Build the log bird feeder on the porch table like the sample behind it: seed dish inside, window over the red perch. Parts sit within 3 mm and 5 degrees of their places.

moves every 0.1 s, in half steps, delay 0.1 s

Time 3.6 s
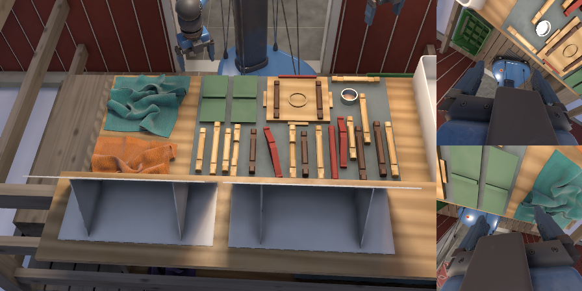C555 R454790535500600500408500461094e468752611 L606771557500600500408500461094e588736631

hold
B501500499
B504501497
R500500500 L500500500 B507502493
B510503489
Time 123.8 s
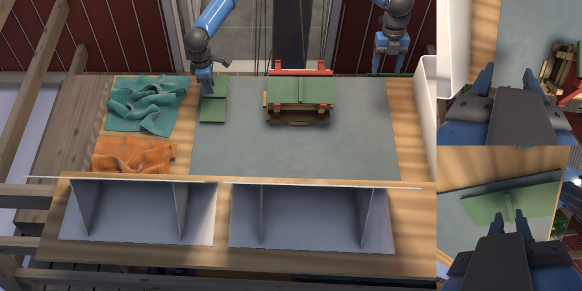C555 R462822535511599499507500600026e489760608 L607794519498597474400500508060e595760610

R501524502
R501532502
R501534502
R500530500
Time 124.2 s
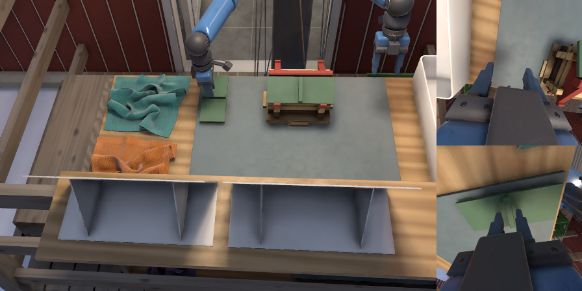C555 R462828535510600500507500600026e489760607 L607794519498597474400500508060e595760610

R500520500
R500512500500502500474
hold
R500502500
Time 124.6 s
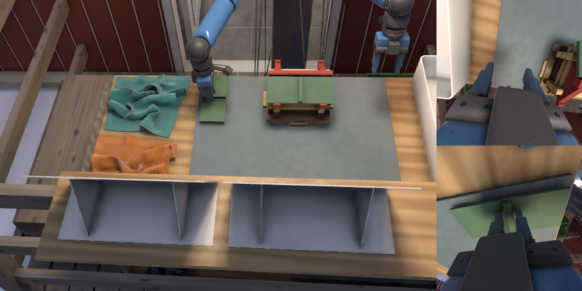C555 R462832535510599500508500600026e489760607 L607794519498597474400500508060e595760610

hold
hold
hold
R500498500
R500490500
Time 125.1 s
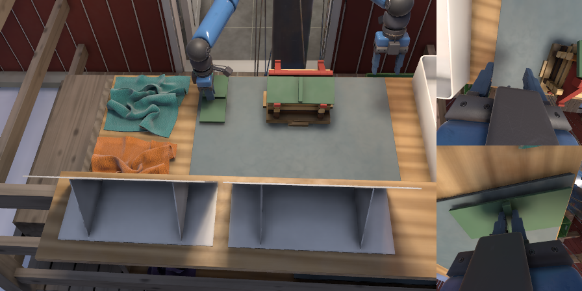C555 R462833535510599500508500600013e489760607 L607794519498597474400500508060e595760610

R501480502
R504462502498496501500
R508446501497492502500
R519428505496484505500
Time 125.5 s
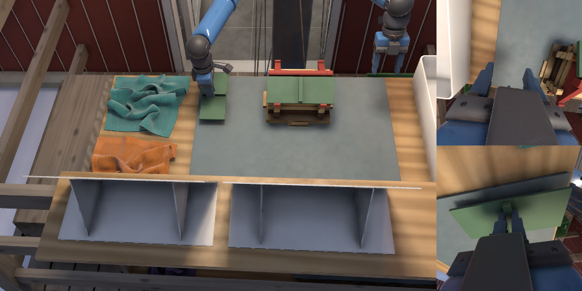C555 R463826535509600499506501600013e490760609 L607794519498597474400500508060e595760610

R530416507495472506500
R544410509492462509500
R554406512491454512500
R558404511490448513500
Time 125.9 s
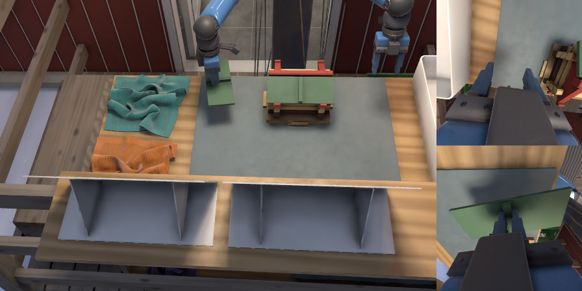C555 R471807537503600495482506598013e492760617 L607794519498597474400500508060e595760610

R561404511490448513500
R564412512490448513500
R570426510490448513500
R580450507490450513500
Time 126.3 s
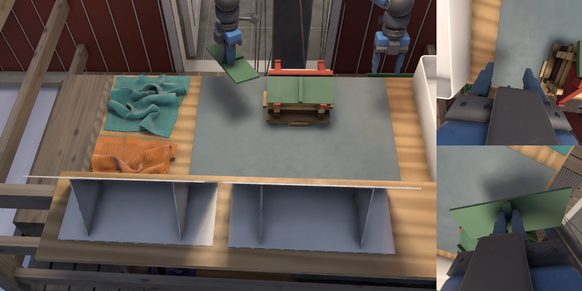C555 R485787539496599486445510583013e489759622 L607794519498597474400500508060e595760610

R592476506490450513500
R602500505491450512500
R611516504490452510500
R614526501490452510500
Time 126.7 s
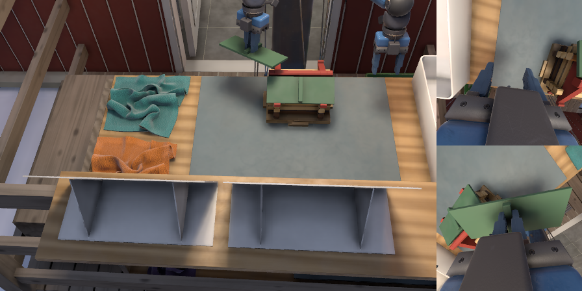C555 R506783541493597476417507555013e483759622 L607794519498597474400500508060e595760610

R614530501490452510500
R610530502490456510500
R601528501490460510500
R580528497493466508500
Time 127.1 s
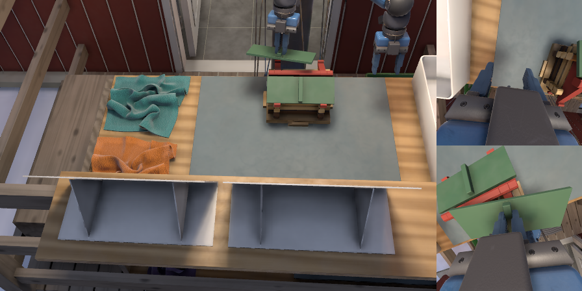C555 R530790541494594467403502524013e482760615 L607794519498597474400500508060e595760610

R556526495495476504500
R534520495497486502500
R514514495
R503506498500498500500
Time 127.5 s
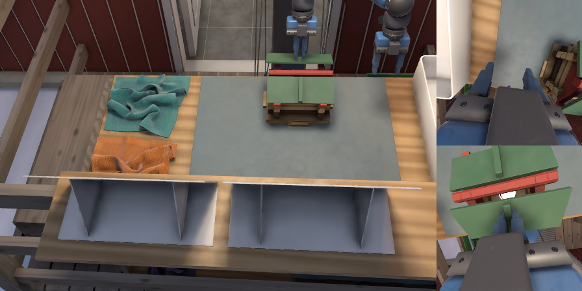C555 R541795540496593463400499508013e484760612 L607794519498597474400500508060e595760610

hold
hold
R500502497
R502504496
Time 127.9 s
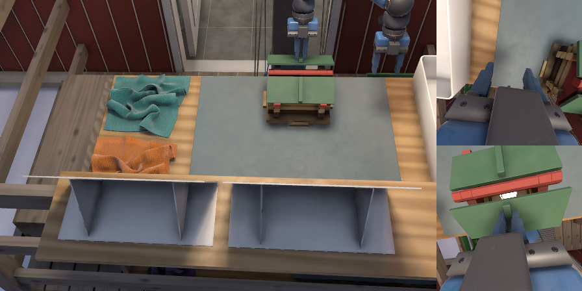C555 R541795540496593463400499508013e484760612 L607794519498597474400500508060e595760610

R501506494499500498500
R499510496
R499514496
R501514494
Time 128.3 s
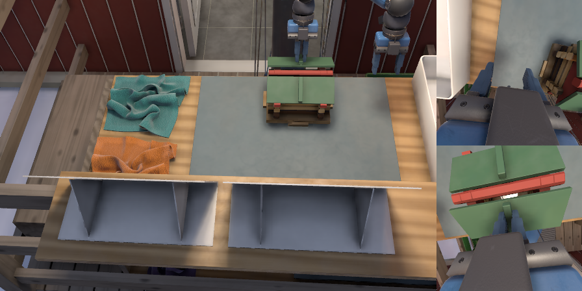C555 R541797539497593462400500508013e484760612 L607794519498597474400500508060e595760610

R499510496
R499508498
R500506500
R500504500502500499510
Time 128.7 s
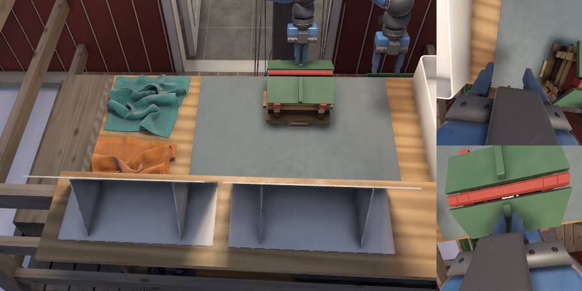C555 R541800538497593462400500508013e484760612 L607794519498597474400500508060e595760610

hold
hold
hold
R500498500
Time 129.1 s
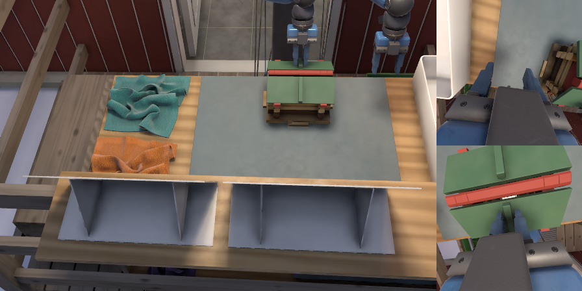C555 R541800538497593463400500508023e484760612 L607794519498597474400500508060e595760610

R501492504
R500484507
R494474512
R485466514
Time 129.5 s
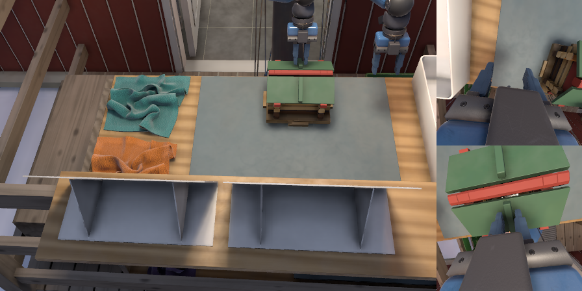C555 R541798539497593463400500508023e483760613 L607794519498597474400500508060e595760610

R467468510
R444476502503500500537
R421488492506500501500
R404498485506500501500
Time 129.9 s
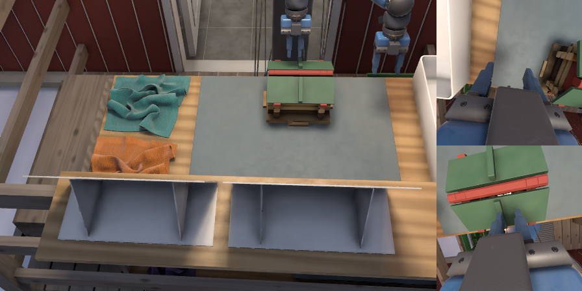C555 R531791540498593464400500508023e480759618 L607794519498597474400500508060e595760610

R393504481504500499500
R389508479504500499500
R389508479506500501500
R390508478506500501500
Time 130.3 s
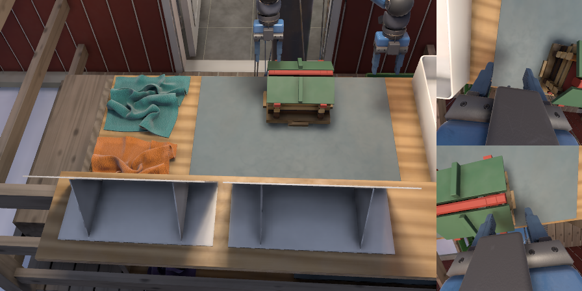C555 R507793536499595468400501508060e483758627 L607794519498597474400500508060e595760610

R390508478504500502500
R390508478504500502500
R403506481506500501500
R420506483504500502500
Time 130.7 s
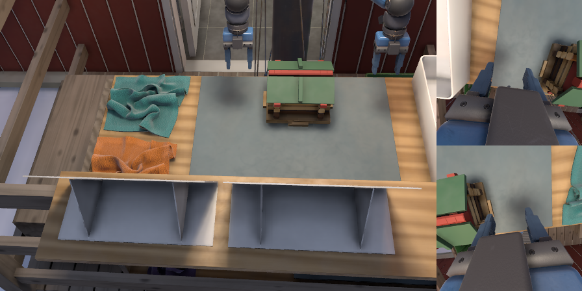C555 R483794531499596472400501507060e491759623 L607794519498597474400500508060e595760610

R443504488502500503500
R464502492
R483500498
R496500498
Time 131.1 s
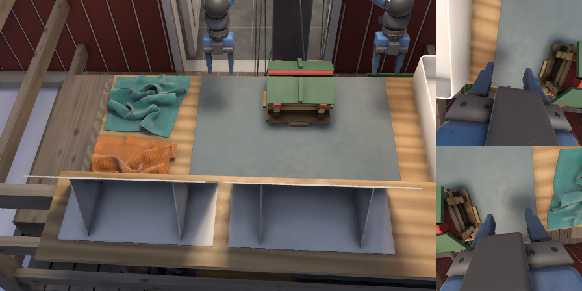C555 R472795529499596474400501507060e492759619 L607794519498597474400500508060e595760610

hold
R500500500
hold
hold
hold
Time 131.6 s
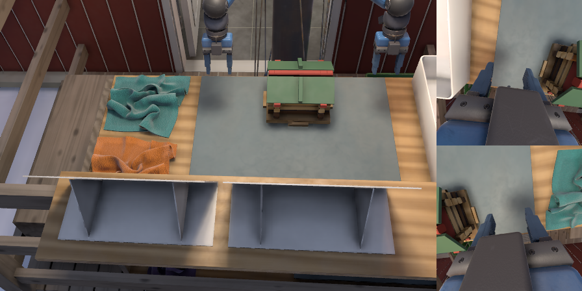C555 R472795529498596474400500507060e492759619 L607794519498597474400500508060e595760610

hold
hold
R500500500502500499500
hold
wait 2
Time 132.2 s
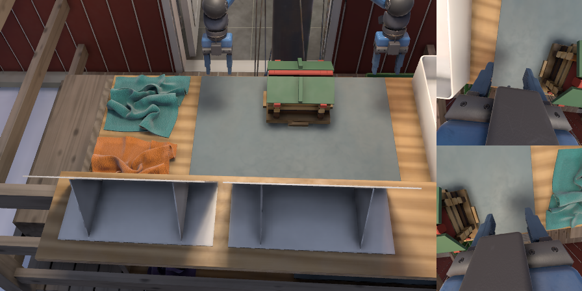C555 R472795529499597474400501507060e492759619 L607794519498597474400500508060e595760610

hold
hold
hold
hold
